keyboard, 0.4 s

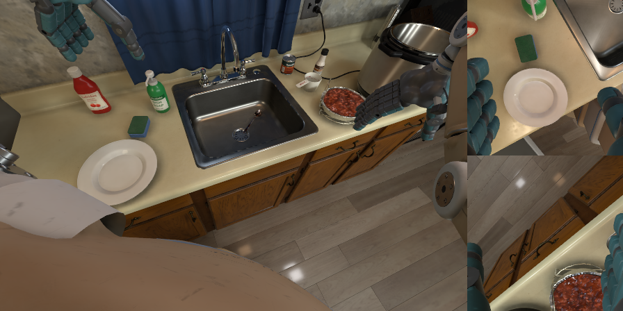R 485 447 415, 0 100 0, -91 0 41, 156, tips 0 -96 181, 43 93 184, 14 93 184, -14 93 184, -43 93 184. L -321 259 504, -1 99 14, 98 3 -20, 134, tips 0 82 181, 43 -78 184, 14 -78 184, -14 -78 184, -43 -78 184. Camera 1555, 0 83 56, 100 0 0

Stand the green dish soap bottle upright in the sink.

R> d1 s1 L> a15 f40 w47 i9 q13 l1 x5 index 0 -1 0 middle 0 -1 0 ring 0 -1 0 little 0 -1 0
